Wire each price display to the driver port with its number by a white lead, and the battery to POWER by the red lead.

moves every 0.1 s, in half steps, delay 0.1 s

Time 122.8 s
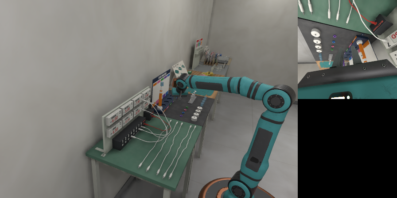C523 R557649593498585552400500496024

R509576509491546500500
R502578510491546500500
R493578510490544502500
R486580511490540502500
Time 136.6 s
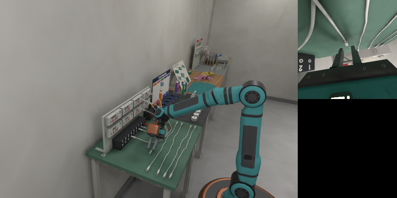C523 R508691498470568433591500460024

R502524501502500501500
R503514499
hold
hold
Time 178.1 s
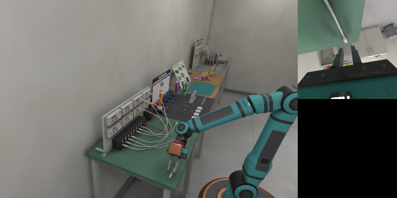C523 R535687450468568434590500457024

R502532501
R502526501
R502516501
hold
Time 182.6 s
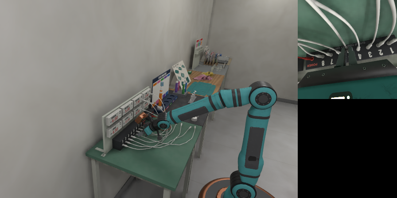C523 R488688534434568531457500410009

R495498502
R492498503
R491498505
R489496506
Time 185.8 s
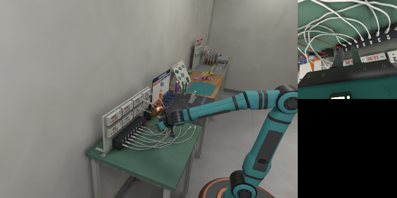C523 R520673533448566555427500432024

R642496518502540501500
R644498518504540500500
R643498516503542499500
R645500517503542499500
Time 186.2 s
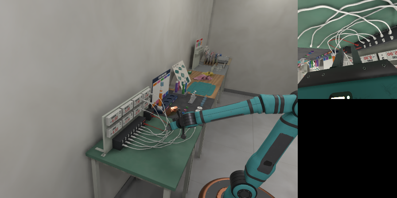C523 R544672536462564567413499451024

R644498518503542499500
R641500528503542499500
R636502544503544499500
R624506565503546499500
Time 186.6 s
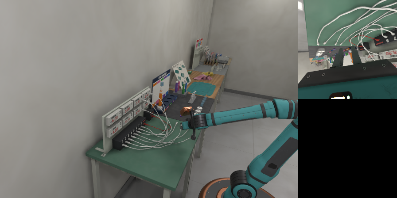C523 R568672541479563575404499474024

R608510586503546499500
R590512601503544499500
R575516614503542499500
R565516616504540497500
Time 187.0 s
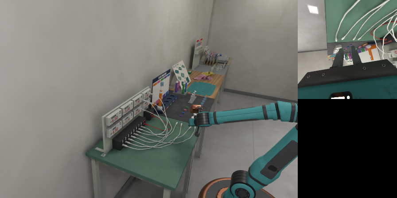C523 R585674557499562579400499499024

R557518610504536497500
R548522595504534497500
R540528576503530499500
R526536552503524499500
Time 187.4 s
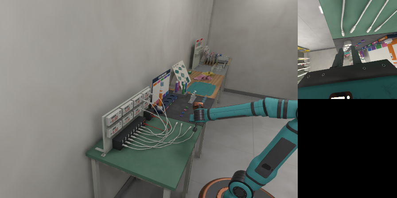C523 R594678574515561578402500519024

R515542529501516498500
R506538511
hold
hold
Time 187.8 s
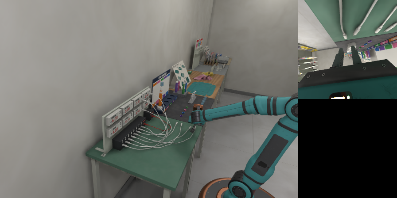C523 R595684577521560577404500526024

hold
hold
R501514498
R503528499
R503540499502502501500
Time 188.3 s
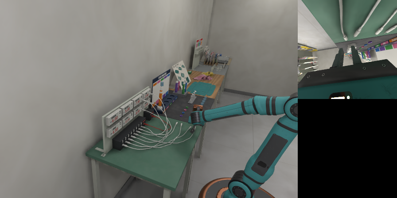C523 R595685577521560577404500526024

R503538499
R501534498
R501526498
R501516498
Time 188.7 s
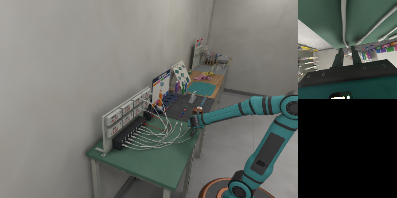C523 R596693577522560577404500527024

hold
hold
hold
R503500499497500501476
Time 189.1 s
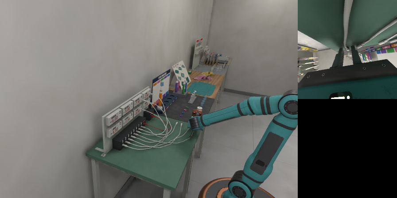C523 R595694577522559577404500527024

hold
hold
R502500501500500500500
R501488498497498501500
R501468498495494502500
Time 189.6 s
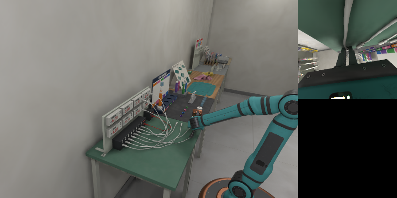C523 R596694577522560577404500527009

R498442490492488503500
R489422475488482503500
R475414453486474502500
R458414430486468502500
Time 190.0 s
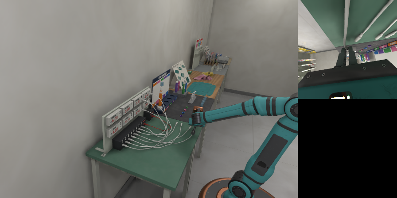C523 R594685575515565575402500520009

R446424413486464502500
R437432402488462503500
R435440399488462501500
R434444396488462501500
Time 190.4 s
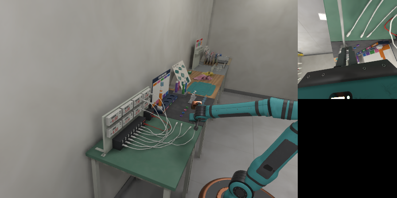C523 R585672560499570571400500499009

R428446398487460499500
R422450402487460499500
R408454413487458499500
R394464429490456498500
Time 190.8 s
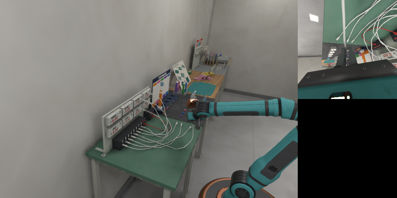C523 R574664545486574566402500479009

R379474452492456498500
R370486477496456500500
R363496496497458501500
R362502506501460503500
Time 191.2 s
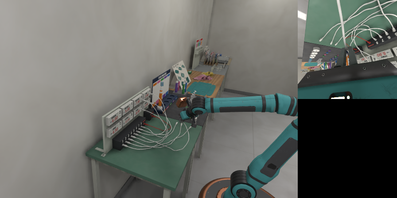C523 R555658536472577557411500455009

R362504513505462504500
R364506516506462505500
R363506515509462509500
R363504515512460512500
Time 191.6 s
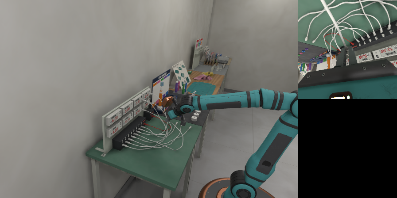C523 R528659538457576549426501433009

R365504514512462517500
R367504515513462519500
R376506515511464518500
R388504514511468518500
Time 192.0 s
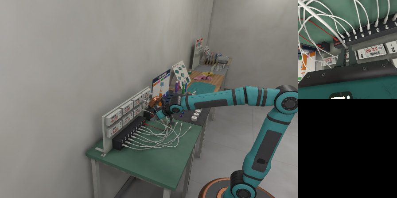C523 R505660540440568542443500418009

R402504516508474515500
R420506520506482511500
R435506521503488508500
R451504519
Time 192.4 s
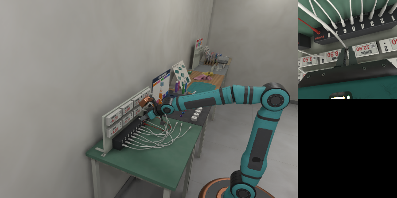C523 R488661543429561536455500411009

R467502513
hold
R494500504
hold
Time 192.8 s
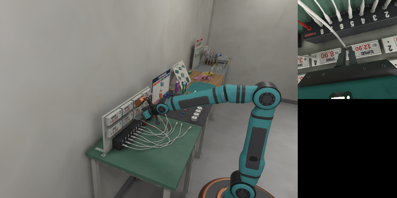C523 R482662545428560534457500410009

hold
R503498499
hold
R501496498
R497498501501498503500
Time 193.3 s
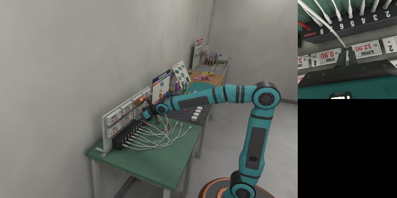C523 R482662546428560535457500410009

R495498502
R492498503
R489496504
R486496507502500501500
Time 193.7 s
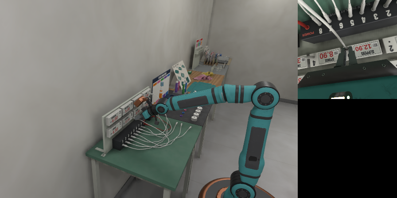C523 R481662546427559534458500409009

R482498509
R478498510
R474498512
R469498514
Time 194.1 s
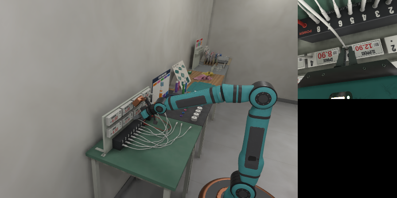C523 R479662547427560534457500410009

R472498513
hold
R487496505
R497498501
R504498497
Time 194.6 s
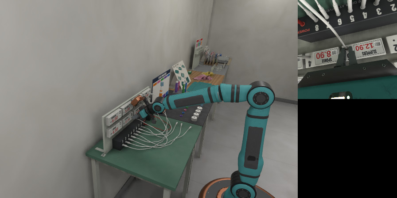C523 R477662548428561534457500410009

hold
hold
hold
R503496499499500502515
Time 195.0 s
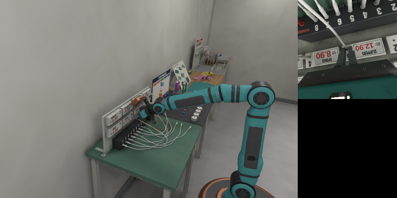C523 R477662548427559535457500410009

hold
hold
hold
R504496497
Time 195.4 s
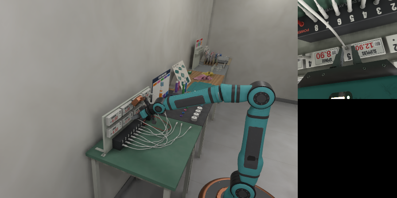C523 R477662548427559534457500410024

R518486491500506500500
R537474482500512500500
R562456471500520500500
R582448466500526500500
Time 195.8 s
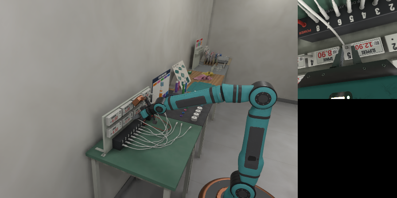C523 R480660547428559536455500411024

R600442465500534500500
R614446469501540498500
R624456476501544498500
R628466485500546500500
